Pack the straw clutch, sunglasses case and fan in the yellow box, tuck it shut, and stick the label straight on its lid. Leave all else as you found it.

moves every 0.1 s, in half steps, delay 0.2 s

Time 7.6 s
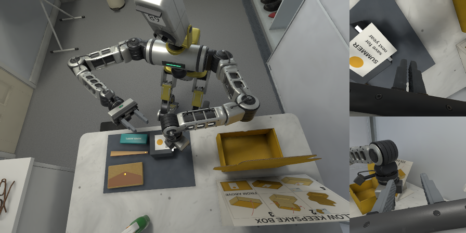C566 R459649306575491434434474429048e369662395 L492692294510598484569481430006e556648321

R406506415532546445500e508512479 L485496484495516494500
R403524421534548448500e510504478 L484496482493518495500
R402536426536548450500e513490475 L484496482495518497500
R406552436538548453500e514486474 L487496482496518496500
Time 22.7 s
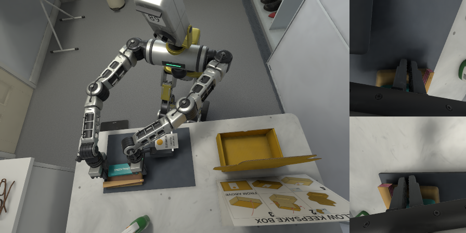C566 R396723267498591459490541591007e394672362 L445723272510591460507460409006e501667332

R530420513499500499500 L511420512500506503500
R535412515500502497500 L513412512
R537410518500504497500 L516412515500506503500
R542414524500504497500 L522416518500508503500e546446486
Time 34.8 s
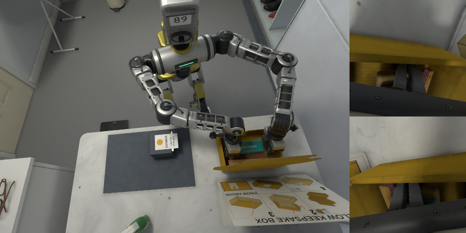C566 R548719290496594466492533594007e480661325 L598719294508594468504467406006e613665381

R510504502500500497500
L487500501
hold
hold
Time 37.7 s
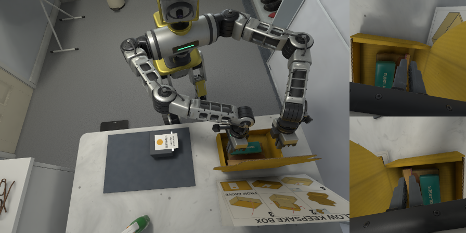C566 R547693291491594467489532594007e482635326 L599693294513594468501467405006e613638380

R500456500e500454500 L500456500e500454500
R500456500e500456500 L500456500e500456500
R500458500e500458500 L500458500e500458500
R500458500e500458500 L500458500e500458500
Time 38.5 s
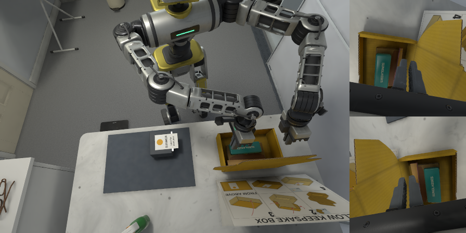C566 R547674291491594467489532594007e482616326 L599674294513594468501467405006e613619380

R500472500e500466500 L500472500e500464500
R500482500e500478500 L500482500e500478500
hold
hold
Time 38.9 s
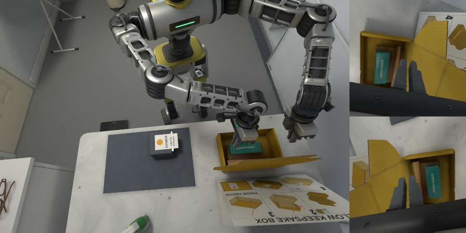C566 R547667291491594467489532594007e482608326 L600667294513594468501467405006e613611380

hold
hold
hold
R479494494499498487540 L526492499496502504540
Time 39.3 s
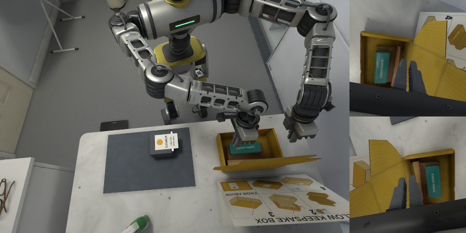C566 R547667291491594467489532594007e482607326 L599667294513594468501467405006e613610380

R459488490502494475540 L553486496490502509540
R447484488502492469524 L563482495488502511540
R450484491502492469500 L561482494488502511510
R451484487502492469500 L557486489488502511500
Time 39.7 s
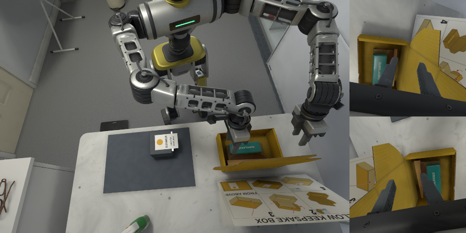C566 R541665289503594467490533594047e472606322 L607665293509593464502463407046e615610383

R454486482503492470500 L548490482488500511500
R460494466502492472500 L532496466490500509500
R463500450502492475500 L517500453491502508500
R469506432502494475500e445524504 L506506441491502508500
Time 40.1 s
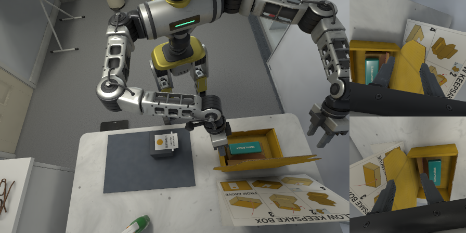C566 R531662286526591469492534594048e448607317 L618662290502590456504456411048e617612387

R475508426503494476500e463522503 L501508441493500507500
R483506451501496486500e483516502 L498506462494500502500
L498502486
hold
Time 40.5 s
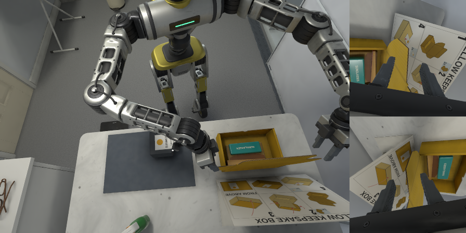C566 R525663272544586472494534594048e436612317 L619663278496587451506451413048e611615378

hold
hold
R501500499
L503498500
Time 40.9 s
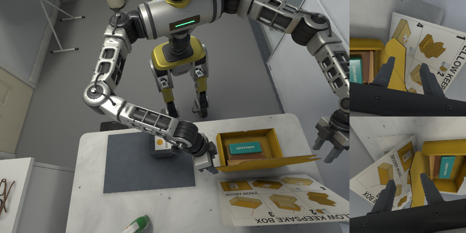C566 R525663271544585472494534594048e435613317 L619663278496587450505450413048e610615377

hold
hold
hold
R514532495 L498532494
R530562492 L498564489
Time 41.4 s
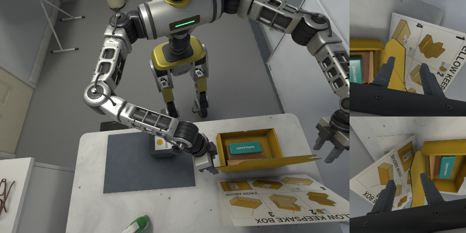C566 R525663271544585472494534594048e435613317 L619663278496586450505450413048e610615377

R533574489 L498574486e481526482
R527558495500500500472 L498558491501500501472
R512536516 L496534517508500501500
R502516538 L496516538518500500500
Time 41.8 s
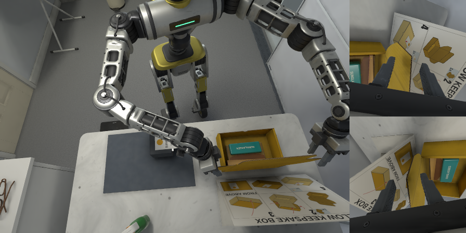C566 R530674270544585472494534594048e441618317 L619674276496587450505450413048e608619374

R497508548 L497512548524500500500
R497508548500504497492 L497508548522498504492
R498508537501518489500 L498508537513484512500
R500508527500532479500e473514505 L497508527503466521500
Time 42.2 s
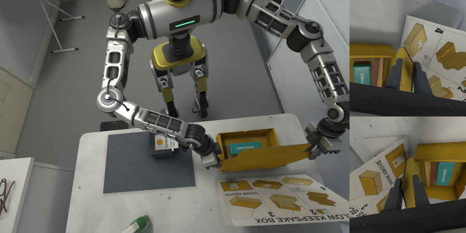C566 R531679276544585472494534594020e440621317 L618679282496592460506460408020e608620374

R502510520502540475500e477524507 L497510521498458525500
R504512520500542473500e485532508 L496510520497458524500
R506512519499542474500 L492510518496458525500
R507510520499542474500 L489508518494458524500
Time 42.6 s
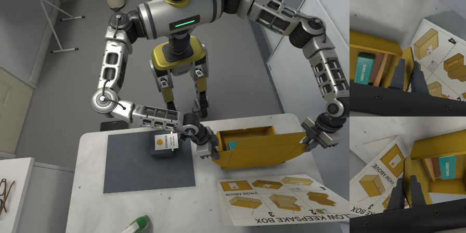C566 R531681283548579463517533593012e435624318 L617680288491592463529467410013e612620379

R510508518496544474500 L489508518494458524500
R515508516496544474500 L485510516494458524497
R516506515494542476500 L482508513492458524509e518500532
R518508514494542476500 L481508512490456522500
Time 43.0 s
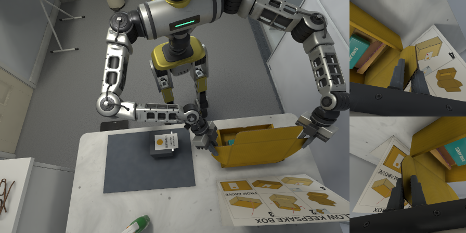C566 R532683286548571448547529583013e435634321 L616682292488590457557471423013e617622387

R519508512492544475500 L481508512490456522500
R519508512493544477500 L480510510490458522500
R521506511491544478500e564542524 L478508509492456521500
R522506510493546480500e571536525 L477510507492456521500
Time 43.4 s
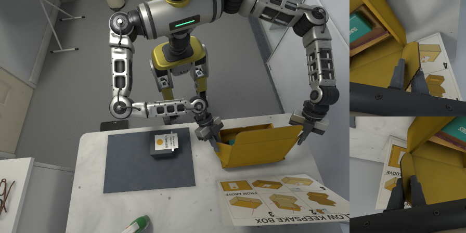C566 R535684290540559429578519560013e442646325 L612684295489584447585480451013e620622395

R524508508491546481500e578534530 L477508504490456519500
R525508507491544481500e580530533 L477508504489456518500
R525506504490544482500e584522538 L477506501489454518500
R523506501492542485488e581514540 L477506499491458516487
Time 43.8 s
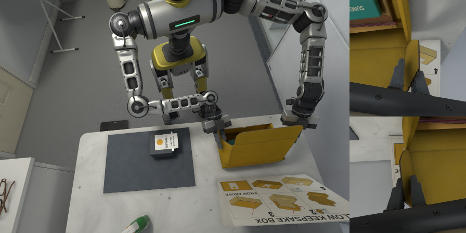C566 R539685292522549416595508530012e455654331 L608685297496579439598492482013e622623399

R514508501492528491500e554506527 L486506499490474509500
R503512503489512497500 L496510504489490502500
R499520508482502500500 L497516508482498500500
R498526513474498501500 L498522513473500500500
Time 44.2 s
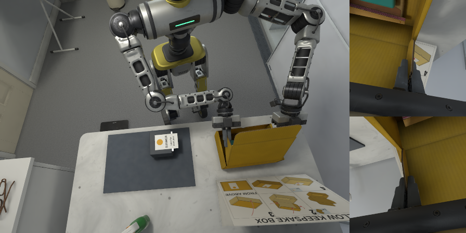C566 R544685293504542410600498503003e470657338 L604686297505575434600501509003e621626400

R494526514476492506500 L502524514476508497500
R492522509482488510500 L505520512485514495500
R496514504 L504514507495510497500
R497510500498498504500
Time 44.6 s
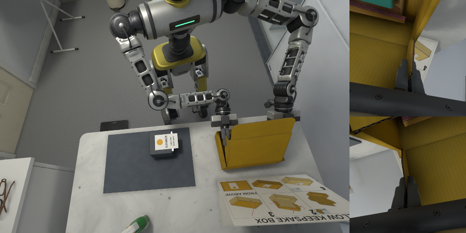C566 R543689296504526404600496503002e471660341 L603689299508562422599501511002e622632408

hold
R499508499503502503500
hold
L501508501504502502522
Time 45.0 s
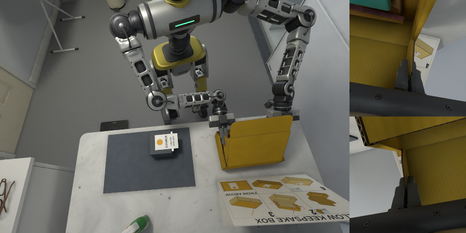C566 R543690297508520402600500509002e469661341 L604690300506556417600498506002e622633410

hold
hold
hold
L501496504
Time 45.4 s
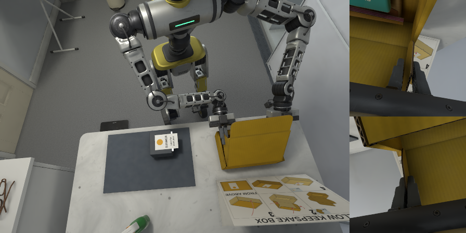C566 R543690297508519402600499508002e469661341 L604691301505557418600498505025e622634410

L501474534503502500500
L502452562504508499540
R497506497 L508450557512518492540
L512458535518528487512
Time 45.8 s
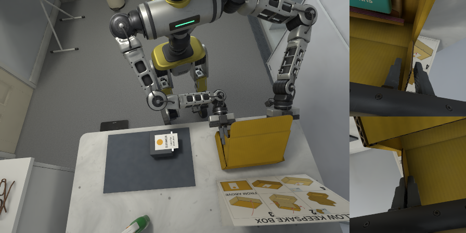C566 R543690297508519402600499508002e469661341 L604689303504558419600499504024e623631412

L513462521521536484500
L517464517521538484500e505452503
L519466515521538484500e503462497
L519464515524542482500
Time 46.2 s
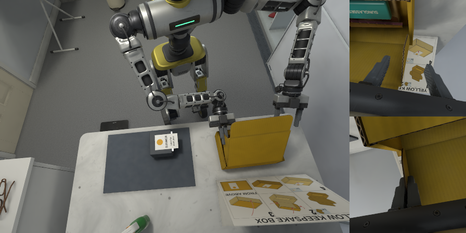C566 R543690297508519402600500508002e469661341 L606679313495567426598491485065e626619420

L520460520530548479500
L516454515531552478500
L509452510531554478500
L499450499531554478500
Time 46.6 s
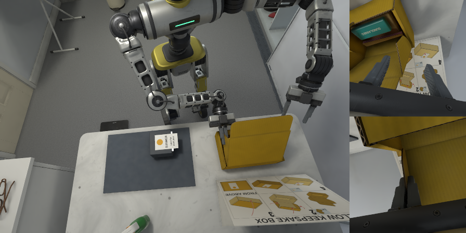C566 R543690297508520402600500508002e469661341 L611671317485580442587484454065e626613419

L489450488530554476500
L476450476530552476500
L465448464530550476500e460460391
L455456455528548478500e446456388
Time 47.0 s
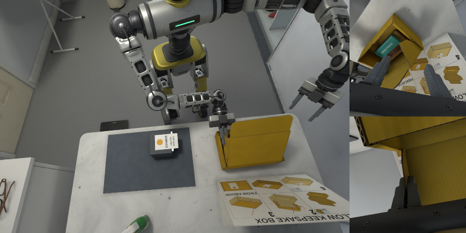C566 R543690297508520402600500508002e469661341 L611660317481593469559486420065e624608406

L446468451525542480500
L436486449518532484500
L427502445513524488500
L420516440510518491500
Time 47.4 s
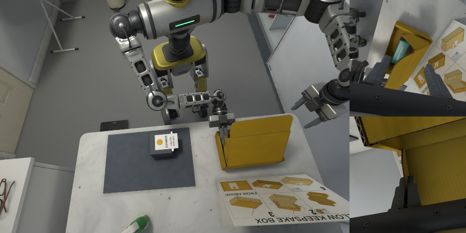C566 R543690297508520402600500508002e469661341 L601651308490599495526497403065e614600383

L416524438507514493500
L420526446506512495500
L429526459506510495500
L453526486e463506477
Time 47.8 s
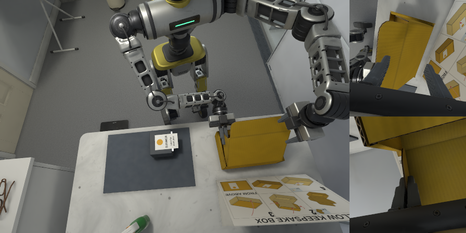C566 R543690297508520402600500508002e469661341 L587652298496600504512504401065e597601365

L479528516
L497532532
L498538534
L498540528
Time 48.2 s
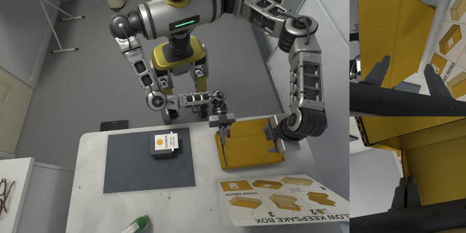C566 R543690297508520402600500508002e469661341 L574658292500600507507507400065e589603359

L500544524
L499552517
L501560507500502500500
L502558493
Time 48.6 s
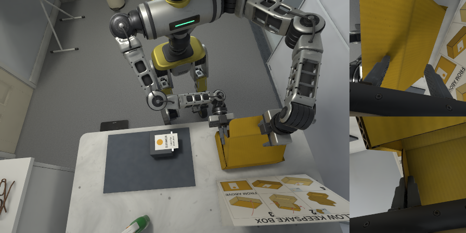C566 R543691297508519402600500509003e469661341 L573665299499600507507507400066e596605363

L504554483496500498500
L503542479490500498500e496514498
L502528485483500499490e512504508
L501518489479500500500e526498520
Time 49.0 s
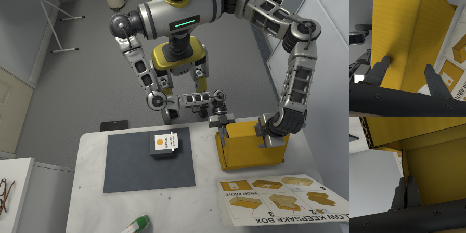C566 R542691297508519402600500508002e469661341 L573675299500600508506508400066e595610362

L502514487476500500486
L501512486475500498500
L501512486473500500491
L501514486479500500500
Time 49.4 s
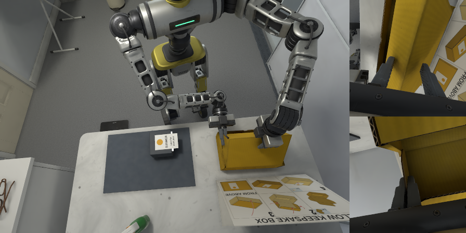C566 R542691296506520402600502507002e470661341 L573678297500600496506496400050e599610365

hold
hold
hold
hold
